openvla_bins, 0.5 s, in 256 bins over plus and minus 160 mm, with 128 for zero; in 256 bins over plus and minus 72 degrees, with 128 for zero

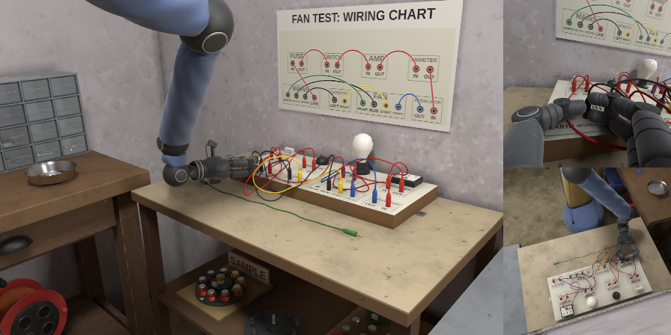R 3 -18 1407, 84 -13 53, 55 19 -81, 2, tips 0 -13 159, 15 11 161, -15 12 161. Base. Camera 496, -4 -95 -32

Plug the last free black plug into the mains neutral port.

128 127 128 128 128 128 31 128 113 134 128 141 133 128 143 132 128 128 128
